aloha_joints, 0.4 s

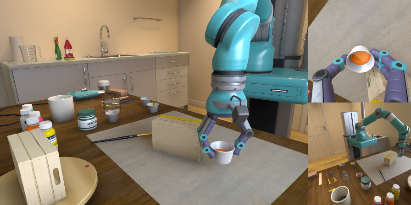R joints -11 59 72 -16 57 46, 542 91 786, 0 -1 -100, 64 -77 0, 37, tips 0 -26 122, 10 25 123, -10 26 123. Torso joints 527. Camera 911 235 994, -72 -64 -27, -65 76 -3
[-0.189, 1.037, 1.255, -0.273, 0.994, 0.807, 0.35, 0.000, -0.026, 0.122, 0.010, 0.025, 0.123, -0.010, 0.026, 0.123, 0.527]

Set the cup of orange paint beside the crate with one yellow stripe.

[-0.188, 1.041, 1.257, -0.269, 0.983, 0.807, 0.21, 0.000, -0.021, 0.121, 0.010, 0.021, 0.122, -0.010, 0.021, 0.123, 0.527]
